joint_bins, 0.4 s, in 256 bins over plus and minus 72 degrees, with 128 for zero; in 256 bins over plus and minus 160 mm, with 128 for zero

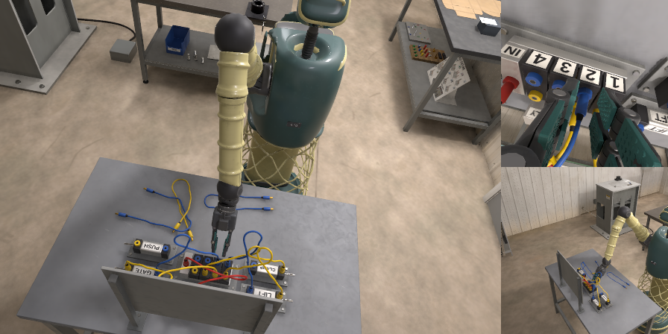R joints 144 6 2 122 26 14 -27, 754 -251 110, 57 -4 -82, 7 100 0, 24. Torso joints 641. Base. Camera 1301 -243 1299, -61 5 -79, -6 99 11

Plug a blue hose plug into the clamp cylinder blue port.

133 134 112 119 108 82 109 56 128 128 128 128
